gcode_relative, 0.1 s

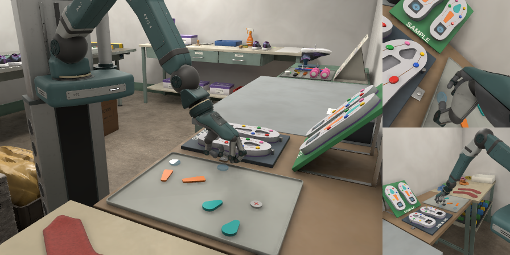R 630 179 22, 0 0 -100, 96 28 0, 23, tips 17 20 106, 17 73 107, 6 43 74. Camera 1171 -352 388, -74 58 -34, 62 79 0

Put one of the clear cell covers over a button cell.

G91 G1 X0.4 Y-0.1 Z-0.2 A0.0 B0.0 C0.0 S23.0
